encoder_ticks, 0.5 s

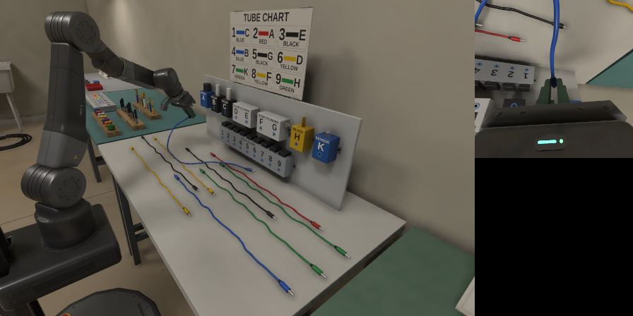R joints -33 31 82 -13 34 21, 633 265 1048, 54 20 -82, -35 94 0, 11. Torso joints 428. Base. Camera 106 -821 1422, 53 72 -45, 81 -59 1
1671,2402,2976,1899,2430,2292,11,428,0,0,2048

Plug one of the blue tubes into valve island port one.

1734,2516,3016,1700,2315,2567,0,428,0,0,2048
